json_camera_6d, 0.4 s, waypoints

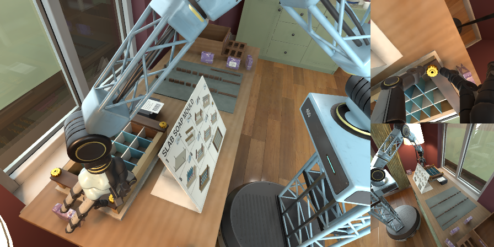R -216 219 620, -6 69 72, -83 37 -43, 36, tips 0 -30 176, 30 124 157, 0 29 178, -30 124 157. Base. Camera 726, 6 -69 -72
{"arm": {"position": [-0.216, 0.219, 0.620], "rotation": [0.559, 0.621, -0.550, -0.827, 0.366, -0.427], "gripper": 0.036, "thumb": [0.000, -0.030, 0.176], "index": [0.030, 0.124, 0.157], "middle": [0.000, 0.029, 0.178], "ring": [-0.030, 0.124, 0.157]}, "base": [0.000, 0.000, 0.000]}

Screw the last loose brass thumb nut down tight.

{"arm": {"position": [-0.216, 0.219, 0.620], "rotation": [0.986, 0.154, -0.064, -0.155, 0.706, -0.691], "gripper": 0.036, "thumb": [0.000, -0.030, 0.176], "index": [0.030, 0.124, 0.157], "middle": [0.000, 0.029, 0.178], "ring": [-0.030, 0.124, 0.157]}, "base": [0.000, 0.000, 0.000]}
